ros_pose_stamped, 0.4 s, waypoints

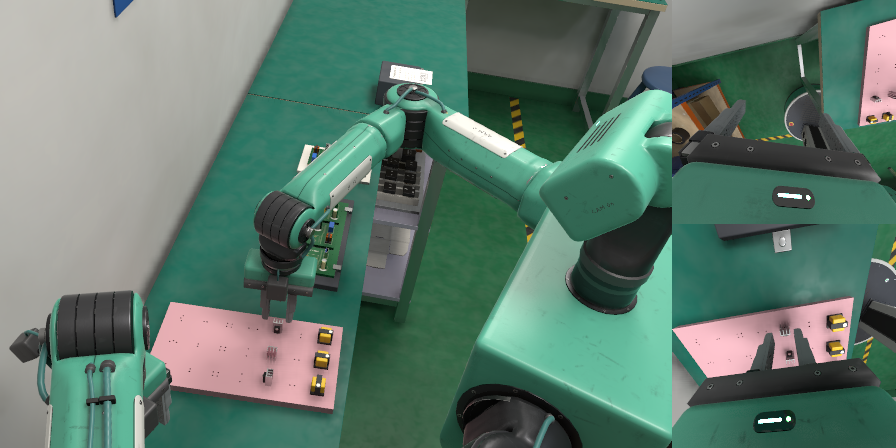R 484 -15 62, 0 0 -100, -91 -41 1, 29. L 440 376 223, 0 0 -100, 0 -100 0, 110. Camera 109 632 915, 31 -69 -65, -86 -49 11
right_pose: {position: {x: 0.4841, y: -0.0153, z: 0.0619}, orientation: {x: 0.841, y: -0.542, z: -0.001, w: 0.003}}
right_gripper: {position: 0.0294}
left_pose: {position: {x: 0.4395, y: 0.3763, z: 0.2231}, orientation: {x: 1.000, y: 0.000, z: -0.001, w: 0.001}}
left_gripper: {position: 0.1100}

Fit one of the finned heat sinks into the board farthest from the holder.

right_pose: {position: {x: 0.4836, y: -0.0153, z: 0.0328}, orientation: {x: 0.841, y: -0.542, z: -0.001, w: 0.003}}
left_pose: {position: {x: 0.4395, y: 0.3763, z: 0.2232}, orientation: {x: 1.000, y: 0.000, z: 0.000, w: 0.000}}
